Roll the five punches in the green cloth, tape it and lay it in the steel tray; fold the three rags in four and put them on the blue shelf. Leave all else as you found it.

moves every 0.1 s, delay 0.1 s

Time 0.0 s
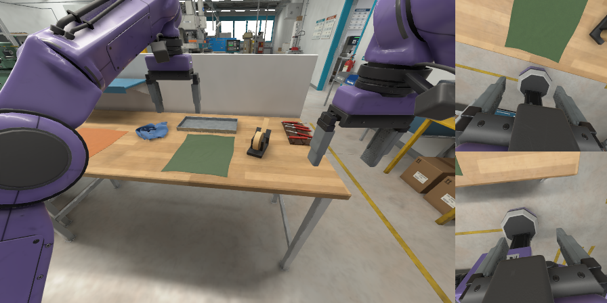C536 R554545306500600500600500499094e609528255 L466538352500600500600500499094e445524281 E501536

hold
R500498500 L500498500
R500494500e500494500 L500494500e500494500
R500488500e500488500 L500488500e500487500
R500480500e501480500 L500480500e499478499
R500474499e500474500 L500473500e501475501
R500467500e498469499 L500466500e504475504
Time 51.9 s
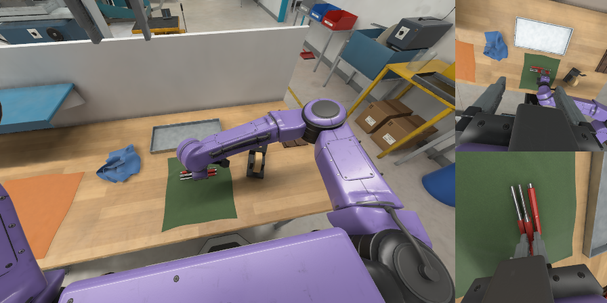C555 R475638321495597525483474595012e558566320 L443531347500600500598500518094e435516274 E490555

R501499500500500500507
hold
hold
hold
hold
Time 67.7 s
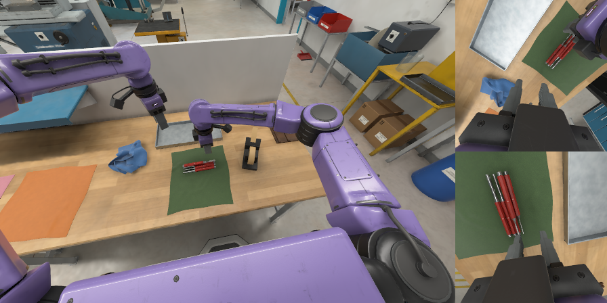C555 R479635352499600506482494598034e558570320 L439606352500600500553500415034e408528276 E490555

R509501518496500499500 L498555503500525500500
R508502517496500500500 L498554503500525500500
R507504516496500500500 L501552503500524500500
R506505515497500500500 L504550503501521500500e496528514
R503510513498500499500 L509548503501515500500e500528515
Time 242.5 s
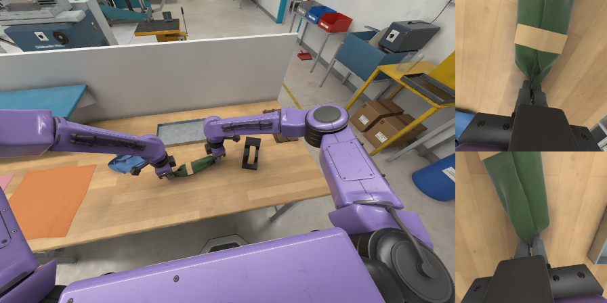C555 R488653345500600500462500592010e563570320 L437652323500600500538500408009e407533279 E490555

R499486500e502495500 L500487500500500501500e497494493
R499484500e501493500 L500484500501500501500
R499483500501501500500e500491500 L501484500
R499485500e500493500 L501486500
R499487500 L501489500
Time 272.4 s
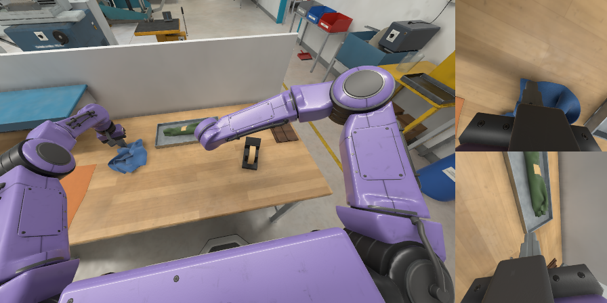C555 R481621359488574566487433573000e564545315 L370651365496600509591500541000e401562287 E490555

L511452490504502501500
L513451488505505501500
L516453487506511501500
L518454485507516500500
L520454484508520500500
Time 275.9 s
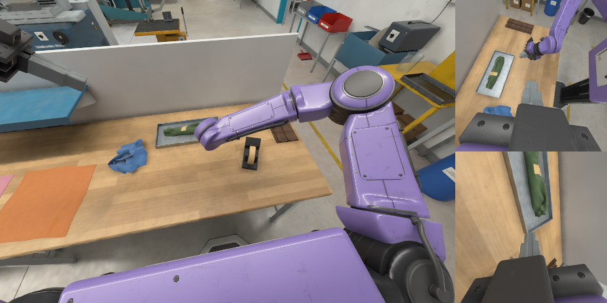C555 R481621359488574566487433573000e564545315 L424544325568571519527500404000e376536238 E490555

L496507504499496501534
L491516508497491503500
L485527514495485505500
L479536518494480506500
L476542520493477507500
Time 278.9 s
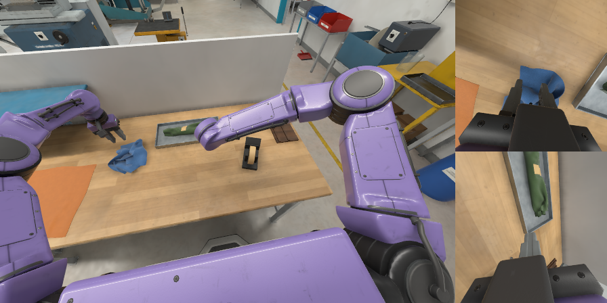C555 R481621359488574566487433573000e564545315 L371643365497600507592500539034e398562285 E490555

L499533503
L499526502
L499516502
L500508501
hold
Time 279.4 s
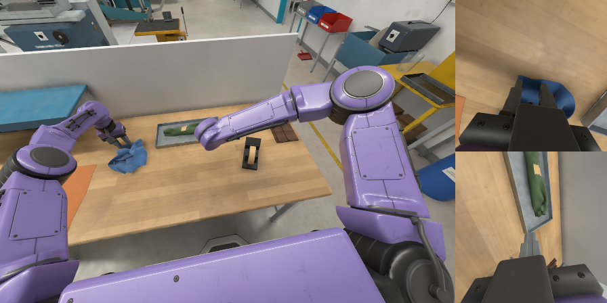C555 R481621359488574566487433573000e564545315 L371652366498600506592500539034e401572288 E490555

hold
hold
L500501500
L500502500
L500503500
L500503500
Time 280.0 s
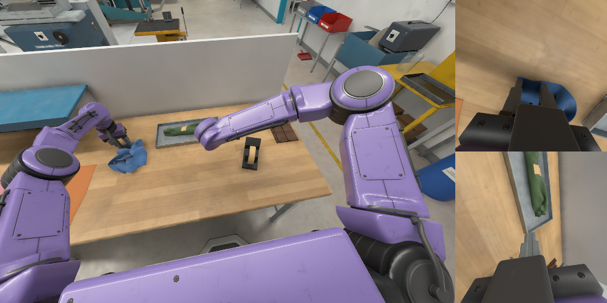C555 R481621359488574566487433573000e564545315 L371653366498600506592499540034e401572288 E490555

L500504500
L500504500
L500504500
hold
hold
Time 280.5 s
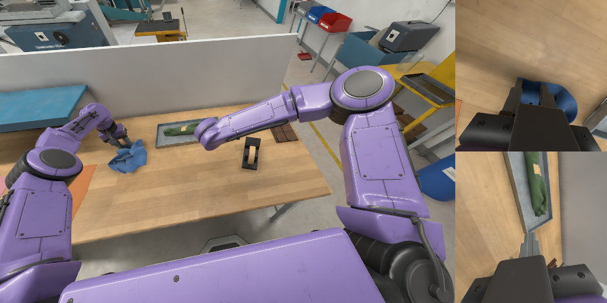C555 R481621359488574566487432573000e564545316 L370653366497600506592500540034e401574288 E490555

hold
L500504500500500500497
L502504501
L504503502500500500497
L506503503
L507503503500500499497
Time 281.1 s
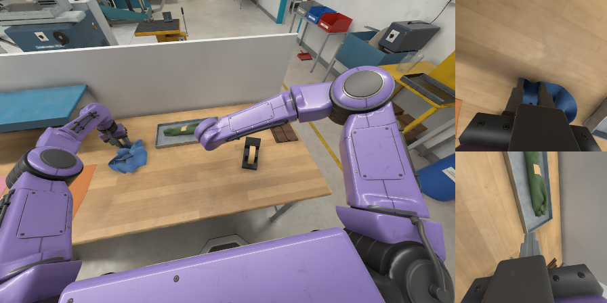C555 R481621359488574566487432573000e564545316 L371653366497600506592500540028e402573289 E490555

L507503503
L507503503500500499497
hold
L503504501500500500497
hold
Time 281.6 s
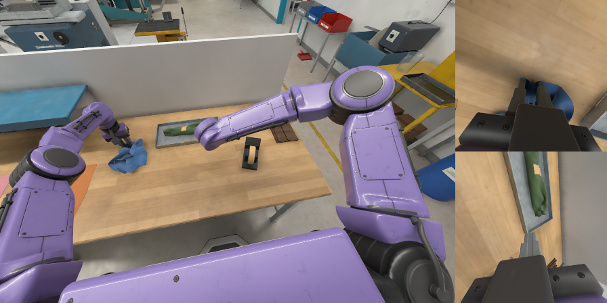C555 R481621359488574566487432573000e564545316 L373653367497600506592500540020e402574289 E490555

L501503500500500500497
hold
L501503500500500499497
hold
L501503500500500499497
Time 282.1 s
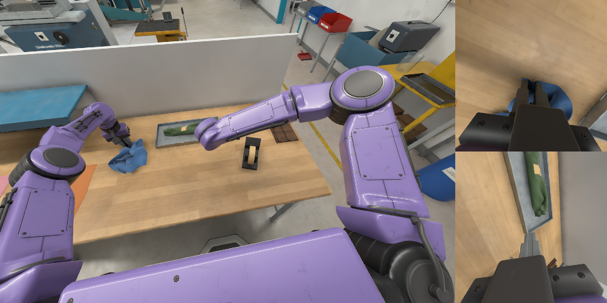C555 R481621359488574566487433573000e564545316 L373653367497600506592500540015e402573289 E490555

hold
L501503500500500500497
hold
L501503500500500500497
hold
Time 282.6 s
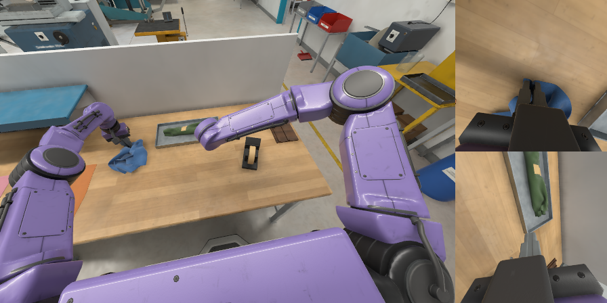C555 R481621359488574566487433573000e564545316 L373653367497600506592500540003e402573289 E490555

hold
L500504500
hold
hold
L500503500
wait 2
L500495500501500500500
L501489499502501500500
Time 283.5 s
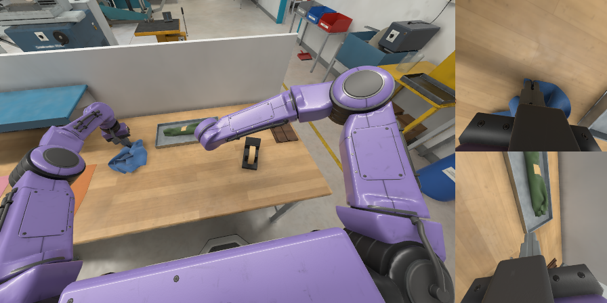C555 R481621359488574566487433573000e564545316 L373653367497600506592500540003e402573289 E490555

L501478497503502501500
L502469496503503501500
L503462494504503502500
L504462494504503502500
L503467495
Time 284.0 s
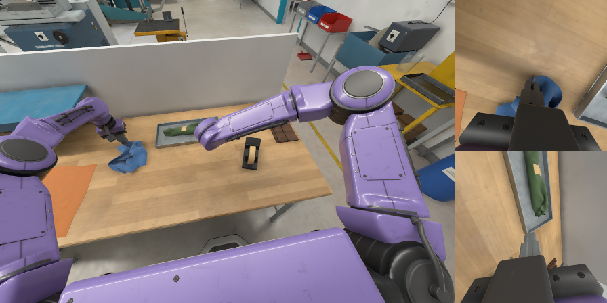C555 R481621359488574566487433573000e564545316 L374642366496599511593500537003e397558284 E490555

L502475496502502501500
L501484498
hold
hold
hold
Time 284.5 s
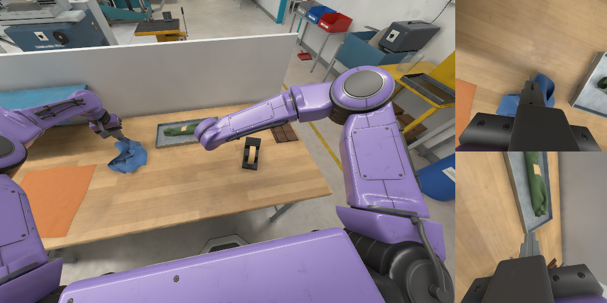C555 R481621359488574566487433573000e564545316 L375636365495599513594500535003e396552282 E490555

hold
L503493498501503500500
L506485495503506500500
L510475491505511500500
L514467489507514500500
L516462487507516500500e483470467
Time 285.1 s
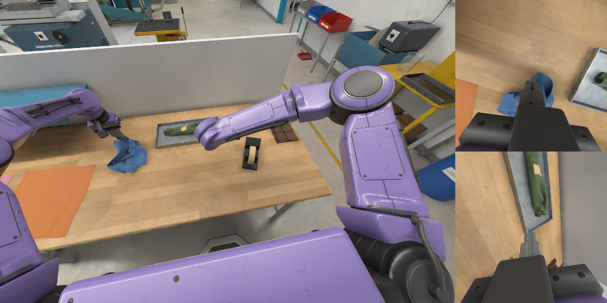C555 R481621359488574566487433573000e564545315 L376631363496599517596499529003e394545276 E490555

L518460486507517500500
L518459486507517500500
L518459487508517499500
L518459487508517499500
L518459486508518500500
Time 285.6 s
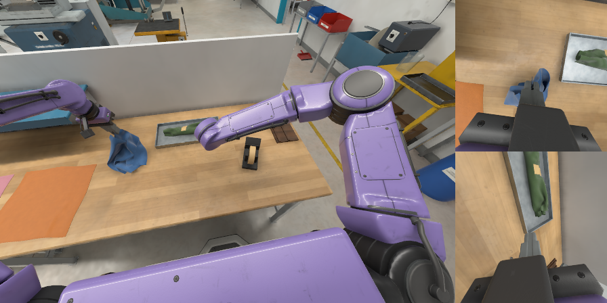C555 R481621359488574566487433573000e564545315 L383616358501596527600498506003e388535263 E490555

L518459486508518500500
L518459486507518500500
L519459486507517500500
L520460486507517500500
L521461486507518499500e487502472
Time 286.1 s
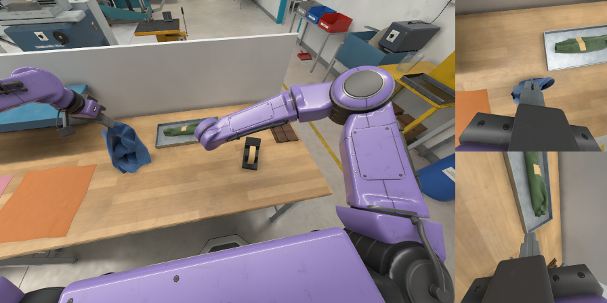C555 R481621359488574566487433573000e564545315 L391598353509592537598499480003e383531250 E490555

L522462486507518498500
L523463486506519496500
L525465486506520495500
L527466486505520495500
L528467486505520495500
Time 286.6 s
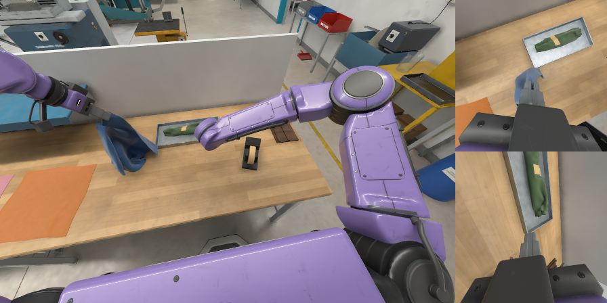C555 R481621359488574566487433573000e564545316 L399585348521589541591498458003e379533241 E490555

L528466486505520495500
L528466486505521494500
L528467486505521494500
L528467485505521494500
L529467485505520494500
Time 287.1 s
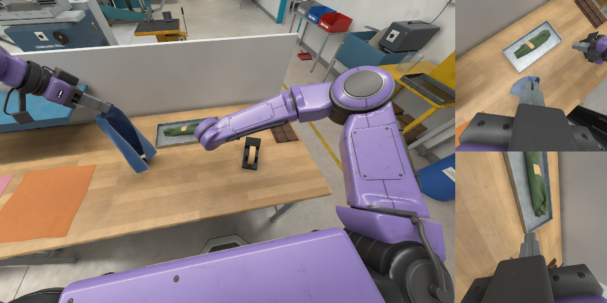C555 R481621359488574566487433573000e564545316 L411571342540583539574496433003e377535238 E490555

L529467485505520494500
L529467485505520495500
L528467485505521495500
L528466484505521495500
L528466484505521494500
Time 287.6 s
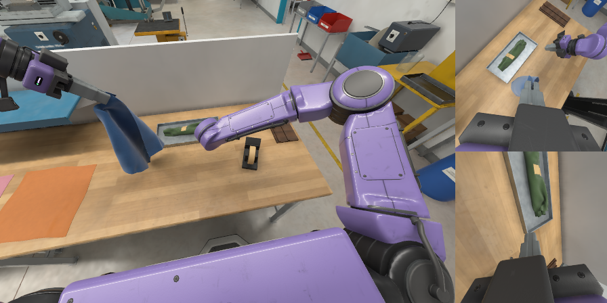C555 R481621359488574566487433573000e564545316 L421559337554578532555497417003e377534238 E490555

L528467484505520494500
L527468484505520494500
L523473486504517495500
L518478489503513496500
L511486493502508497500
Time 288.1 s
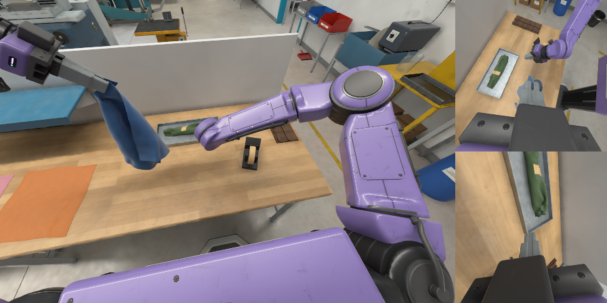C555 R481621359488574566487433573000e564545316 L431547331566572522532499405003e379532240 E490555

hold
L502497499501502499500
hold
hold
hold
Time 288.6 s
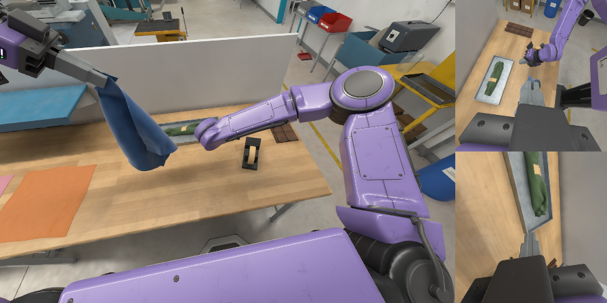C555 R481621359488574566487433573000e564545316 L433545329569570519527500404003e379532241 E490555

hold
hold
hold
hold
hold
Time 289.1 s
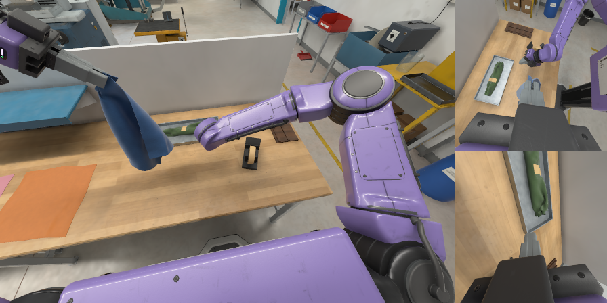C555 R481621359488574566487433573000e564545316 L433545329569570519527500404003e379532241 E490555

hold
hold
hold
hold
hold
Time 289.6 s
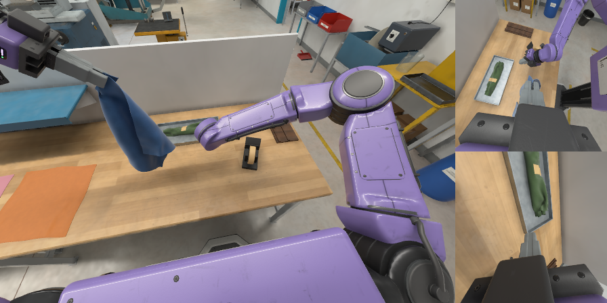C555 R481621359488574566487433573000e564545316 L433545329569570519527500404003e379532241 E490555

hold
hold
hold
hold
hold
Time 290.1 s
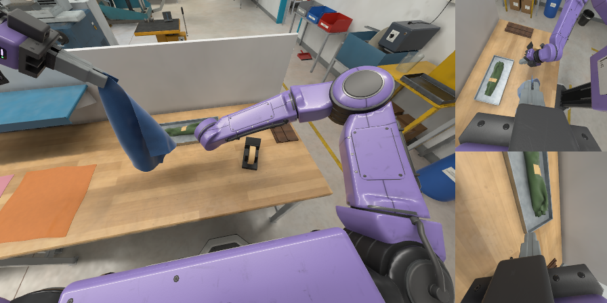C555 R481621359488574566487433573000e564545316 L433545329569570519527500404003e379532241 E490555

hold
hold
hold
hold
hold
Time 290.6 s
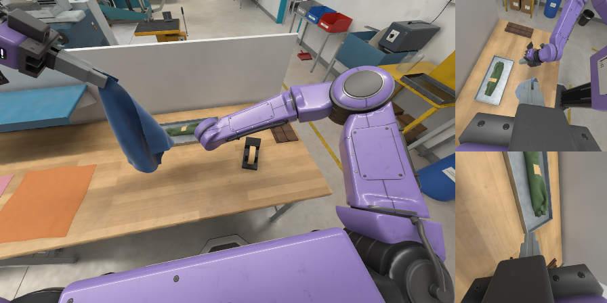C555 R481621359488574566487433573000e564545316 L433545329569570519527500404003e379532241 E490555

hold
hold
hold
hold
hold
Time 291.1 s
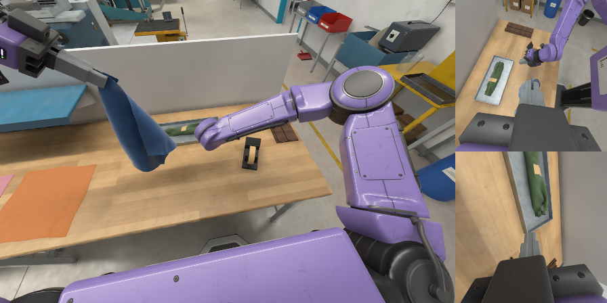C555 R481621359488574566487433573000e564545316 L433545329569570519527500404003e379532241 E490555

hold
hold
hold
hold
hold
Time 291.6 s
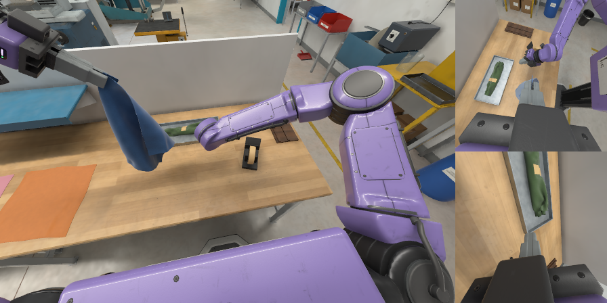C555 R481621359488574566487433573000e564545316 L433545329569570519527500404003e379532241 E490555

hold
hold
hold
hold
hold
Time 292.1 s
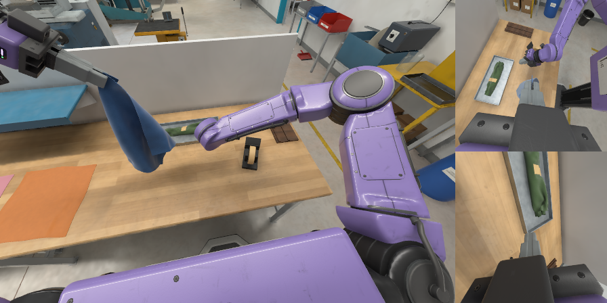C555 R481621359488574566487433573000e564545316 L433545329569570519527500404003e379532241 E490555

hold
hold
hold
hold
hold
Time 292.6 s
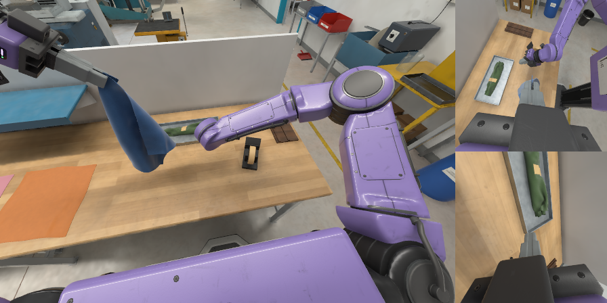C555 R481621359488574566487433573000e564545316 L433545329569570519527500404003e379532241 E490555

hold
hold
hold
hold
hold
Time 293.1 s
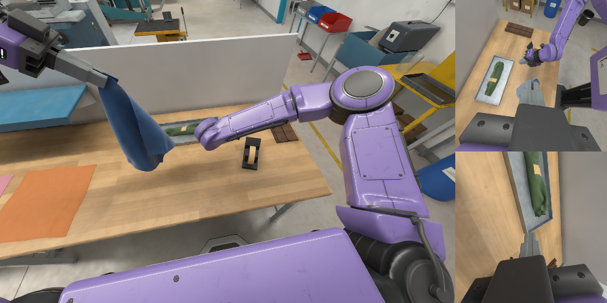C555 R481621359488574566487433573000e564545316 L433545329569570519527500404003e379532241 E490555

hold
hold
hold
hold
hold
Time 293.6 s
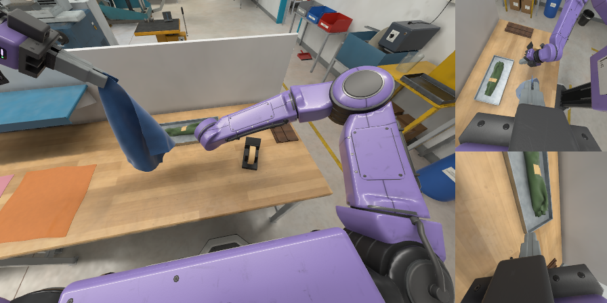C555 R481621359488574566487433573000e564545316 L433545329569570519527500404003e379532241 E490555

hold
hold
hold
hold
hold
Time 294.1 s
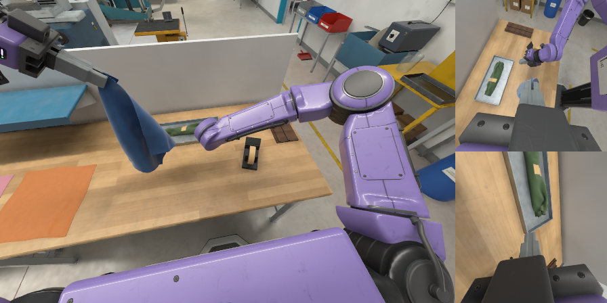C555 R481621359488574566487433573000e564545316 L433545329569570519527500404003e379532241 E490555

hold
hold
hold
hold
hold
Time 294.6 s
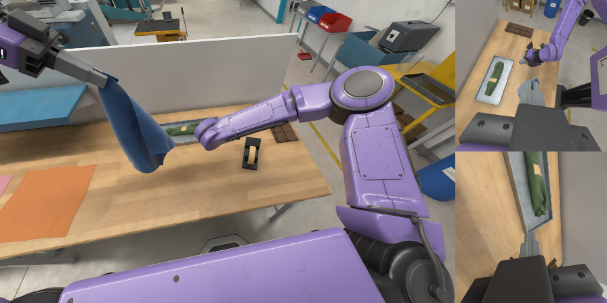C555 R481621359488574566487433573000e564545316 L433545329569570519527500404003e379532241 E490555

hold
hold
hold
hold
hold
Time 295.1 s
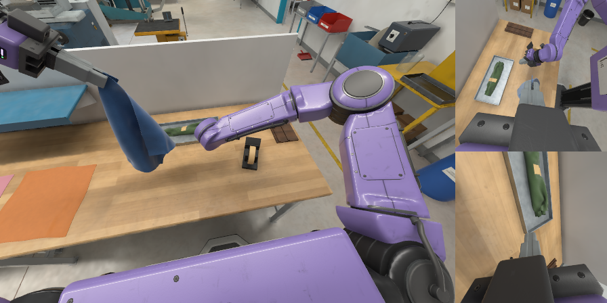C555 R481621359488574566487433573000e564545316 L433545329569570519527500404003e379532241 E490555

hold
hold
hold
hold
hold
R500500499500500501540
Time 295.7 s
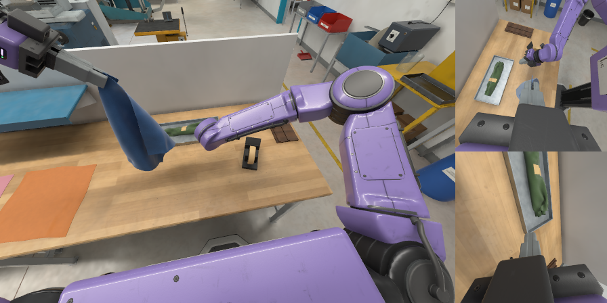C555 R481621359488574566487433573000e564545316 L433545329569570519527500404003e379532241 E490555

R499498498499500503500 L500500501500497500500
R499495496498500506500 L499500502500494500500
R497492493498500510500 L498500503500489500500e496504493
R497490490497500513500 L497500504500486500500
R496488489497500516500 L497499504500483500500e494507490
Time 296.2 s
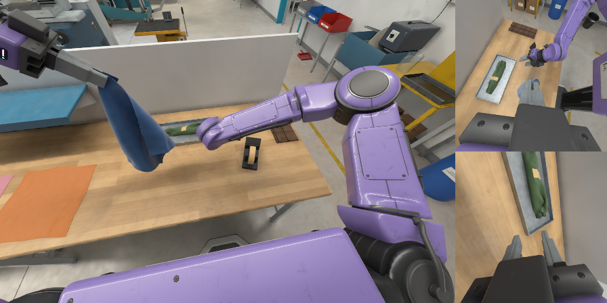C555 R481620357481574565493433574040e568545315 L433545330566570525535500406003e378533239 E490555

R495487488496500517500 L496499505500482500500e493508491
R495487488496500517500 L496499505500482500500e492510492
R495487488496500517500 L496500506500482500500e493510494
R495488488496500517500 L496500506500482500500e493511495
R495487488496500517500 L496500505500482500500e494511496
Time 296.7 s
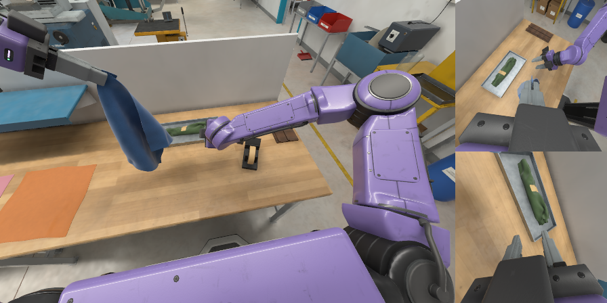C555 R479615352465571561508437578040e577547314 L431545333558571540557500418003e376536236 E490555

R495487488496500517500 L496500505500482500500e494510496
R494487488496500517500 L495500505500482500500e495509497
R493488488496500517500 L495500505500482500500e497505496
R492489489496500517500 L495499505500482501500e498504497
R491489489496500517500 L495499505500482501500e498503498
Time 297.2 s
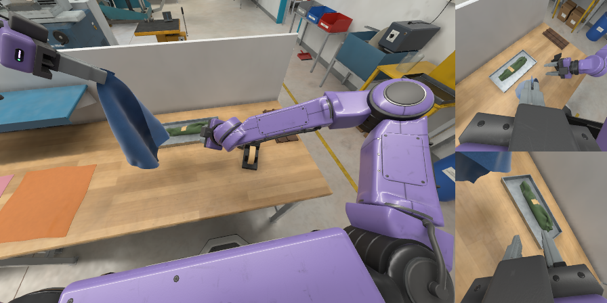C555 R476610348450565557522445581040e585551313 L429545335547571553575500434003e374539234 E490555

R491489490496500517500 L495499505500482500500e499502498
R490489490496500517500 L495500506500482500500e499501499
R489490490496500517500 L495500505501482500500e500501500
R488490490496500517500 L495500505501482500500e501498501
R488491490496500517500 L495500505500482500500e502496500
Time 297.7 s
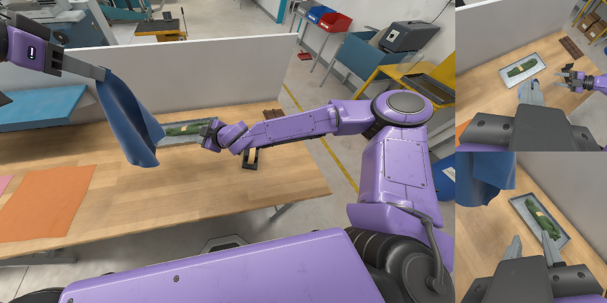C555 R472605343435554554534457584040e589557313 L427545337531571563590500456003e374540234 E490555

R487491491496500517500 L495499505500482500500e503495502
R486492490496500517500 L495500505500481500500e503496504
R485493491496500517500 L495500505500481500500e503494504
R485493491497500517500 L495500506500482500500e505491504
R484493492497500517500 L495500505500482501500e506489503
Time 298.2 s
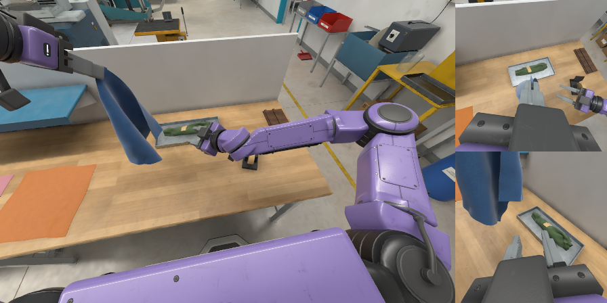C555 R466602340424540551542470586040e591566313 L425545339515571569598500480003e375538235 E490555

R483494492496500517500 L495500505500482501500e506490505
R483494492496500518500 L495499505501482500500e506492507
R483494492496500518500 L495499505501482500500e507491508
R483494491497500517500e494539499 L495500505500482500500
R482494490497499516500e493561492 L495500504500483500500
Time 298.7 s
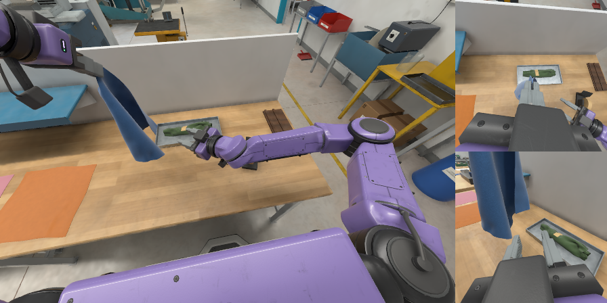C555 R460600337417526550547484587040e589578314 L423545341499571571600500501003e377534238 E490555

R482494490497499516500e489588480 L496500504500483500500
R484495492497500516500e483609463 L496500504500483500500
R488496495497501514500e478604454 L496499503500485501500
R493497499497502512500e477586453 L497499502500488501500e508490506
R496498501498502509500e482558462 L498499501500491500500
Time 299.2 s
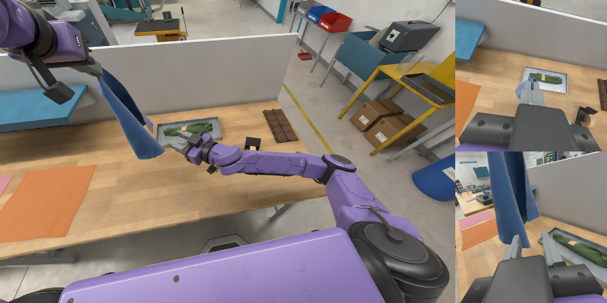C555 R453598333413512548548497588040e582612303 L421545342484571569597501522003e381528240 E490555

Re489533476
hold
hold
L500500500
hold
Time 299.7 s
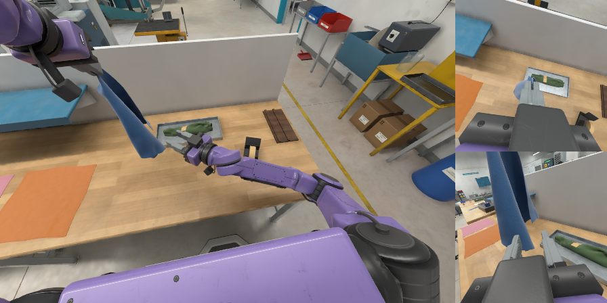C555 R453598334413509549549501587040e580620297 L421545342481571568596500527003e382527241 E490555

hold
hold
hold
hold
hold
